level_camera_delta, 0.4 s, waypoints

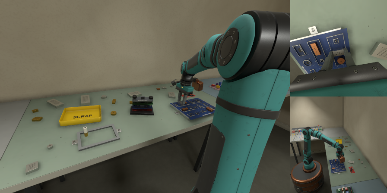R 277 395 777, 0 100 0, -46 0 89, 32. Base. Camera 436, 4 44 90, 100 -8 0

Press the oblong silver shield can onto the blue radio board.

R500519500500500500468 B500500500
